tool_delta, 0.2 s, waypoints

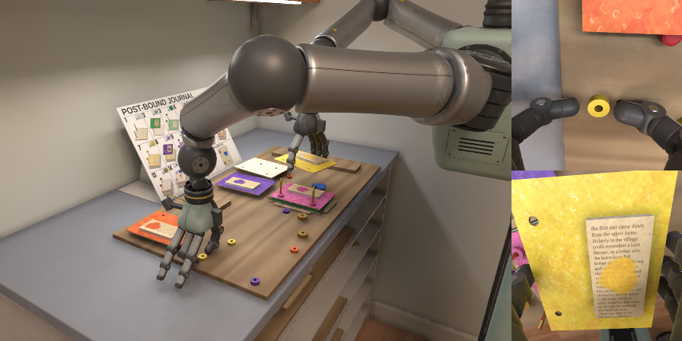R 153 402 1100, -1 100 1, 72 1 69, 112, tips 0 -66 146, 23 68 148, 0 63 147, -23 63 147. L -112 500 728, 0 100 0, 52 0 86, 28, tips 0 23 129, 23 -102 129, 0 -22 131, -23 -100 131. Base. Camera 1373, 0 37 93, 100 -1 0

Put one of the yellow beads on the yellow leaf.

R486488498500500483485t500503501i500500500m500498500r500497501 L500500500500500500501t500500500i500500500m500500500r500497498 B500500500
